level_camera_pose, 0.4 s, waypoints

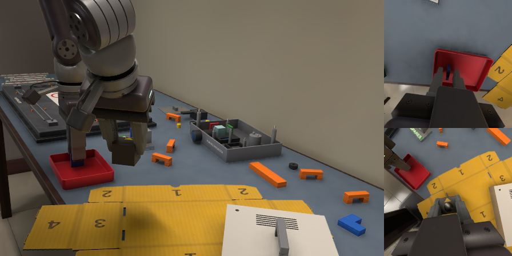R -92 219 574, 6 89 46, 99 0 -14, 36. L -234 320 772, 1 100 0, 49 -1 -87, 26. Base. Camera 360, 2 31 95, 100 -6 0
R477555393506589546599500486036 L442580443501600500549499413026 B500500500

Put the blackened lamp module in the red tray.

R457561420486589543595500531026 L430564477500600500567499425026
